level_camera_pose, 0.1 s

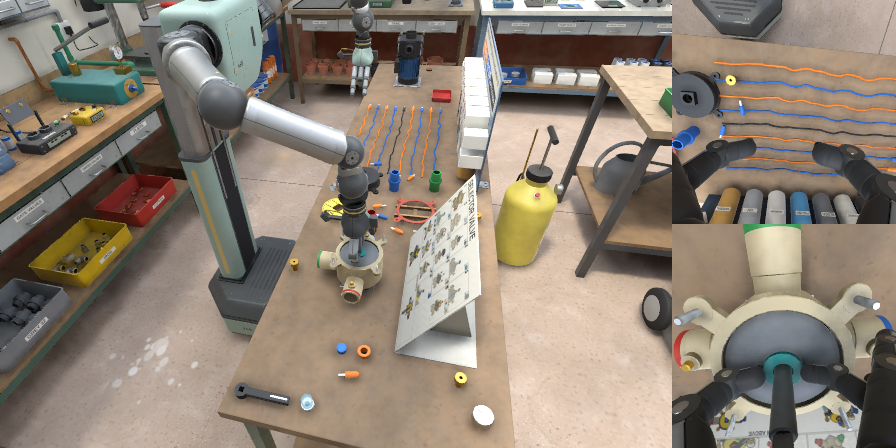R 27 752 748, 6 100 -1, 24 -1 97, 29, tips 0 -25 129, 23 89 140, 0 22 130, -23 85 141. L 79 572 1485, 0 100 1, 23 -1 97, 47, tips 0 34 129, 23 -103 129, 0 -31 130, -23 -103 129. Base. Camera 857, -3 65 76, 100 5 0
R507688437506600499524499597029t500500500i500500500m500500500r500500500 L520643621500600501523499597047t500500500i500500500m500500500r500500500 B500500500

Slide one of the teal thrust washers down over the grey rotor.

R507688437506600500524499597032t500498500i500501499m500501500 L520643621500600501523499597048
